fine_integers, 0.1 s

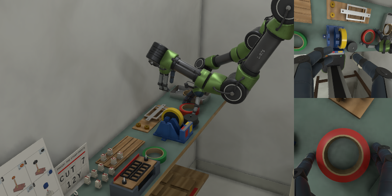R 614 -144 20, 30 27 -91, 67 -75 0, 122, tips 0 -70 145, 12 69 147, -12 69 147. L 595 129 276, 8 -27 -96, 1 -96 27, 42, tips 0 30 145, 12 -29 147, -12 -29 146. Base. Camera -216 1638 1074, 47 -76 -45, -86 -52 -2
61360,-14355,2041,-27393,-10455,-5848,12222,0,-6991,14539,1152,6941,14676,-1152,6940,14667,59511,12937,27589,28616,305,1107,4191,0,2992,14547,1152,-2944,14676,-1151,-2874,14634,0,0,0

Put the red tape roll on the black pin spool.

61324,-14355,2054,-27394,-10454,-5846,11128,0,-6390,14548,1152,6457,14675,-1152,6333,14678,59491,12946,27603,28612,304,1110,4181,0,3000,14542,1152,-2917,14675,-1152,-2892,14628,-23,-4,3
